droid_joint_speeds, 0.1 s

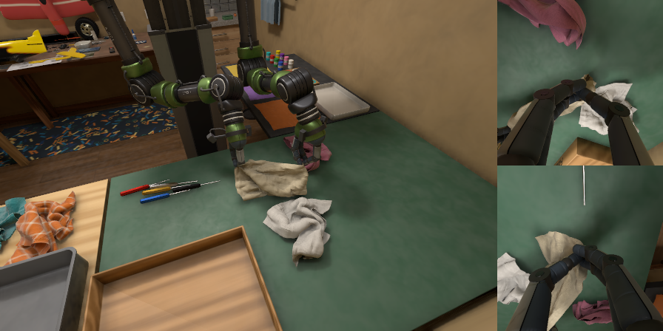R joints -43 6 101 -28 -78 -136, 458 61 91, 0 0 -100, -100 4 0, 0, tips 0 -4 144, 12 -2 146, -12 5 147. L joints 1 4 107 -15 -73 -158, 546 253 108, 0 -1 -100, 92 40 0, 0, tips 0 3 144, 12 0 145, -12 -6 148. Torso joints 658. Base. Camera 985 -63 600, -69 21 -70, 32 95 -4

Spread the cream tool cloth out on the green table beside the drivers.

[-0.29, -0.09, 0.08, -0.13, -0.13, 0.25, 1.00, 0.000, 0.000, 0.000, 0.000, 0.000, 0.000, 0.000, 0.000, 0.000, -0.04, -0.06, -0.23, -0.12, 0.24, 0.23, 1.00, 0.000, 0.000, 0.000, 0.000, 0.000, 0.000, 0.000, 0.000, 0.000, 0.000, 0.000, 0.000, 0.00]
